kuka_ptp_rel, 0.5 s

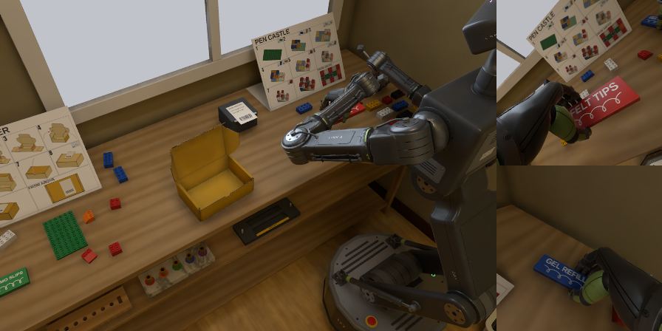R joints 37 9 -11 66 -23 -89 95, 608 -339 19, 27 2 -96, 5 -100 -1, 36, tips 16 19 125, 21 70 125, 4 70 125, -12 68 122, -28 68 109. L joints 58 27 -69 123 30 -103 75, 431 52 146, 0 0 -100, -100 1 0, 52, tips 14 -11 124, 21 -78 125, 4 -78 126, -13 -79 121, -28 -90 109. Torso joints 406. Base. Camera -330 937 1082, 57 -37 -73, -55 -84 0

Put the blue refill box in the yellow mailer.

R: PTP_REL {A1 0.63, A2 0.17, A3 0.27, A4 2.16, A5 0.12, A6 -2.34, A7 -1.49}
R: GRIP(19.6)
R: SET_thumb({thumb_x 0.0, thumb_y 4.7, thumb_z -1.4})
R: SET_index({index_x 0.1, index_y -4.6, index_z -0.9})
R: SET_middle({middle_x 0.0, middle_y -4.2, middle_z -0.6})
R: SET_ring({ring_x -0.2, ring_y -0.9, ring_z -0.5})
R: SET_little({little_x -0.1, little_y -1.6, little_z 0.0})
L: GRIP(37.9)
L: SET_thumb({thumb_x 1.1, thumb_y -0.6, thumb_z 0.5})
